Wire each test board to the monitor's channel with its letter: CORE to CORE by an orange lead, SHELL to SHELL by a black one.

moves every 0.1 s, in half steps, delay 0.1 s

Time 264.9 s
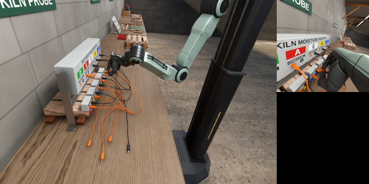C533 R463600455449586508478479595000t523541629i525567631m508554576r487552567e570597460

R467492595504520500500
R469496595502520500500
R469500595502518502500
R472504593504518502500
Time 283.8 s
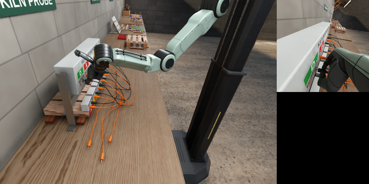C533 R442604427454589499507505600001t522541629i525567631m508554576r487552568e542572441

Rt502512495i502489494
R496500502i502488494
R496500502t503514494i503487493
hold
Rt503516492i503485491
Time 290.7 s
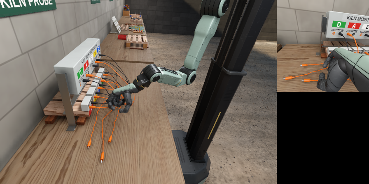C533 R484628393483588455407501538009t522536629i524577630m508553589r487549580e586603464

R479576471500468500500
R477568475498472500500
R480550483498480502500
R486532490500488502500
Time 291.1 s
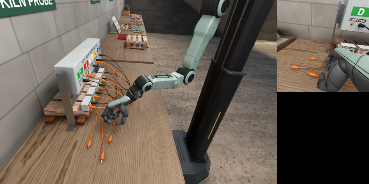C533 R480643386493588452401501515009t522536629i524577630m508553589r487549580e584602464

R492516496
hold
hold
hold
hold
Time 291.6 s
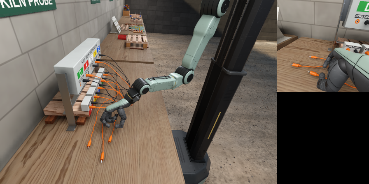C533 R479646385494587452401500512009t522536629i524577630m508553589r487549580e582602464

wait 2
R498508490
R497520480
R495534468
R495542460
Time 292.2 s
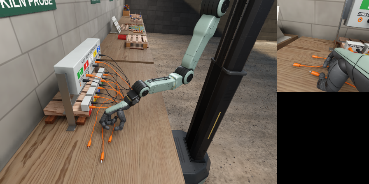C533 R478649382494587452401500512009t522536629i524577630m508553589r487549580e581601463

R497540468
R498532484i500498500
R500522494t500504500i500495500
R500514498
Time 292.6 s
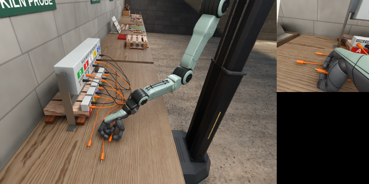C533 R477657376495588452401500512009t522536629i524576631m508553589r487549580e578599458

R500508500500498500500i501495500
Rt500502500i501495500
R500504502500500500500i501495500
Rt500498500i499500500
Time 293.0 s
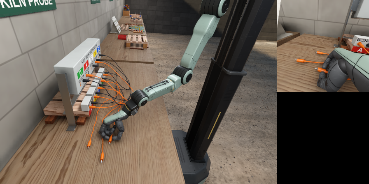C533 R478658376495587452401500511002t523540629i525570631m508553589r487549580e577599458

Rt500503498i501496497m500500499r500500499
Rt500508496i501492495m500500496r500500496
Rt501513494i503488493
Rm500500496r500500496
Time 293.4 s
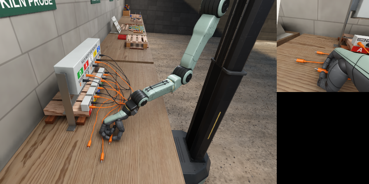C533 R477659376495587452401500511001t523541627i525568629m508553587r487549577e577599458

Rt501512495i502489495m500500496r500500497
R500498500m500500496r500500497
R500492500t500510496i500490496m500500496r500500497
R502480502t501508496i501492496m500500496r500501497
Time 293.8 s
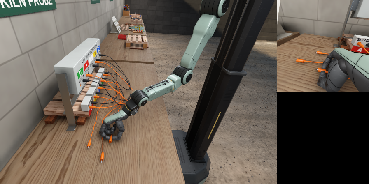C533 R478658376495587452401500511000t523541628i525567630m508553582r487549573e577599458

R508468506500504500500t500505498i500496498r500501497
R522458519502510500500t501504499m500500497r500501497
R535454531504514500500m500501497r500501497
R551458545506522500500t501505498
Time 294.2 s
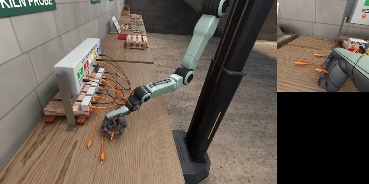C533 R481651379492588453401500516001t522541628i525568630m508553578r487550569e580601460

R565462556506528500500t501507497i501494497r500501498
R572468560508530502500t501508496i501493496
R574476564508532502500t501509496i501492496
R574486564508534500500i502491496
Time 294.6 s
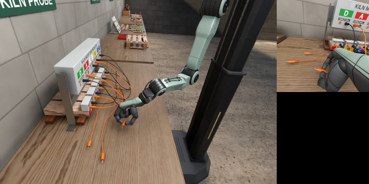C533 R495643392482590460407497537001t523541628i525568630m508554576r487551567e593605468

R574492566508534500500
R568498568508534500500t502510496i502490496
R560500572508536502500i501490495
R544500575508536502500
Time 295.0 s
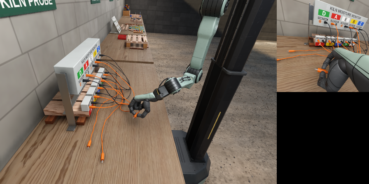C533 R510641407471591471420494560000t523541628i525567631m508554576r487551567e603606477

R528502581508534502500
R514504586508534502500
R506502590508536504500
R502502590506536504500
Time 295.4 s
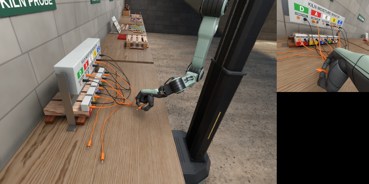C533 R515641426463591484438489578000t523541628i525567631m508554576r487551567e607606483

R500502592506534504500
R500500594506530504500
R496498594506528504500
R486494590506524504500
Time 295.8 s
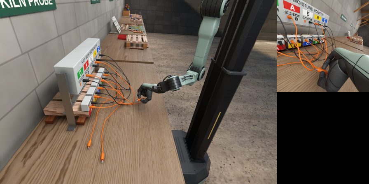C533 R515641447458591496459484590000t523541628i525567631m508554576r487551567e611606487

R474484575506520504500
R457470553504518504500
R437458532504516504500
R424450516504514502500
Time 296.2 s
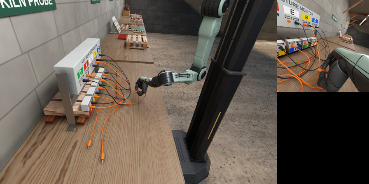C533 R508636462455589505473481594000t523541628i525567631m508554576r487551567e612606487

R418444508504512502500
R414438508502510504500
R416438508502510504500i501492496r500501500
R418440508502512502500i502491495
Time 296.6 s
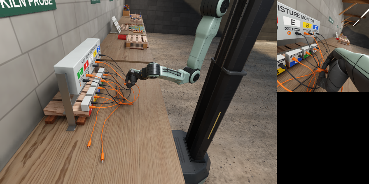C533 R489624465454588510482480596000t523541628i525567631m508554576r487551567e597606476

R418442506502512502500
R420444506502510504500t501508497i501494497
R420446508504510504500t501507497i501495497
R420448510504512504500t501506498i501496498m500500499
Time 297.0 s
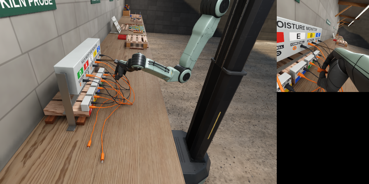C533 R471611466454588515490478597000t523541629i525567631m508554576r487552567e578601467

R422452510502514504500t501507497i501494497
R426466508502514504500i501493496
R430480508502512504500t501509496i501492496
R442494506500508504500i502491495
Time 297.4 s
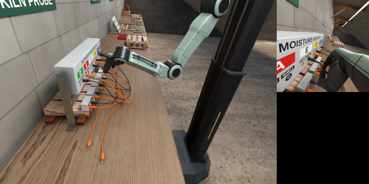C533 R454603469454586522501476597000t523541628i524567631m508554575r487552567e560593460

R458504505500504502500t501511495i502490495
R474508501500502502500
R486508500
Rt501510496i501491496
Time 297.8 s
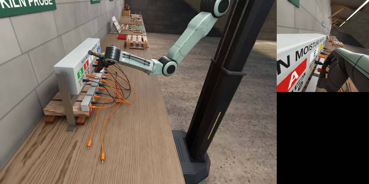C533 R446603470454586524505476597000t523541628i525567631m508554575r487552567e551587458

Rt501506497i501494497
R500500500t501505498i501495498
hold
hold
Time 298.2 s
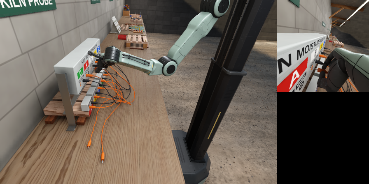C533 R445604470454585524505476597001t523541629i524567631m508554575r487552567e551587459

hold
hold
R498498500502500498500t501507497i501493496m500500501
R494498500502498498500
R490500498
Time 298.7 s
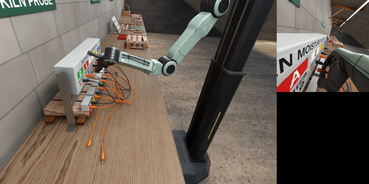C533 R445604470454586524504475597000t523541629i524567631m508554576r487552567e550586458

R488500500
R488498500
R488498500
hold
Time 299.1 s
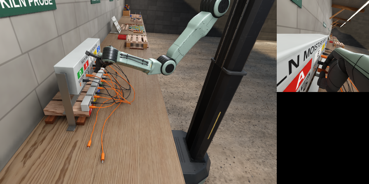C533 R442604469454586524504475597000t523541629i524567631m508554576r487552567e549585458

hold
Rt501509496i501491495
Rt501507497i501493496
hold
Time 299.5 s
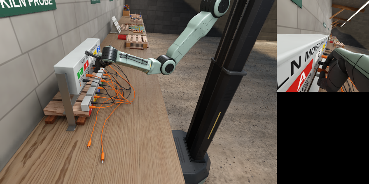C533 R442603470454586524504475597000t523541629i524567631m508554576r487552567e548585458

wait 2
R498500500t502511495i502490494
R496500500t502513494i503488493
Rt502514494i503487493
R496500502t503516492i503485491
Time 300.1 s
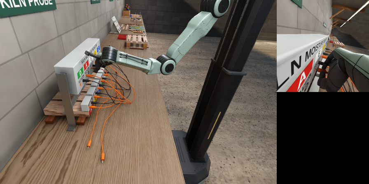C533 R442603469454586524504475597000t523541628i525567631m508554576r487552567e548585458

R494500500t503519490i501482488
Rt504521488i502479486
R494500500t505523486i505478485
R492500502t505525484i506476483
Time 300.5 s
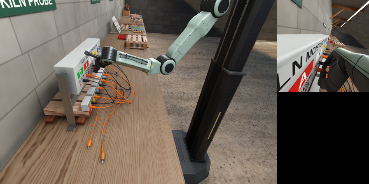C533 R441603469454586524504475597000t522542629i525567631m508554576r487552567e548584458

R490500502t505525485
R490500502
R492498502
hold
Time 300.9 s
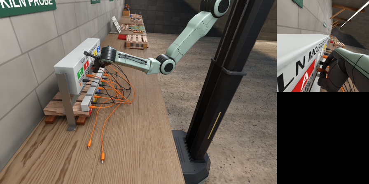C533 R440604469454586524504475597000t522542629i524567631m508554576r487552567e547584458

hold
R492498502t503514493i503487492
Rt501500500i500499500
R492500502t500499500i499500500
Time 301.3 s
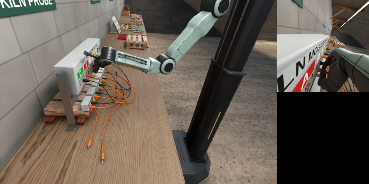C533 R440604469454586524504475597000t522542629i525567631m508554576r487552567e547584458

R494502500i498501500
R508506500t500499500
R524506501t501505499i501495498m500498513r500496512
R532506501t501513494i502487493m500498510r500497510
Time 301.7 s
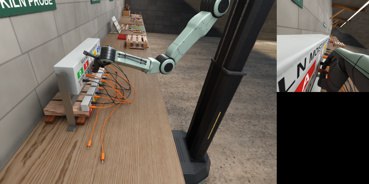C533 R440604470454585524504475597002t522540629i524569632m508554576r487552567e547584458

R528506501t502521490i504480488m500500505r500499505
R518506500t502522487i504480486m500500496r500500497
R504502500t503520489i504483489r500500497
Ri504483489m500500496r500500497
